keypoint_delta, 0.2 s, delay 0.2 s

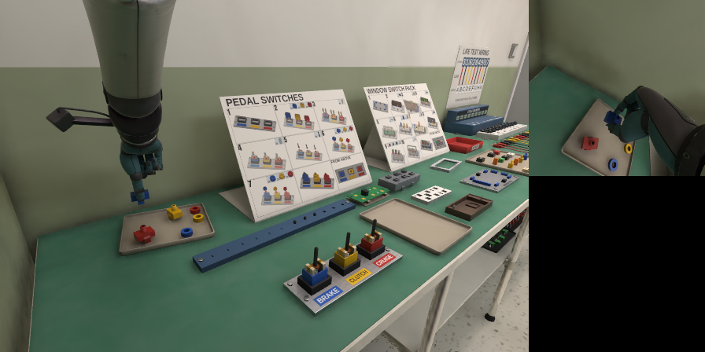R -256 238 524, 0 100 1, -44 -1 90, 6, tips 15 33 124, 15 63 125, 7 44 67, -10 40 60, -21 40 54. Base. Camera 330, 0 36 93, 100 0 0

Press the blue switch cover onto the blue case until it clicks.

R588481457498501503502501492t504534483i507466483m500500496r500501498l500501498
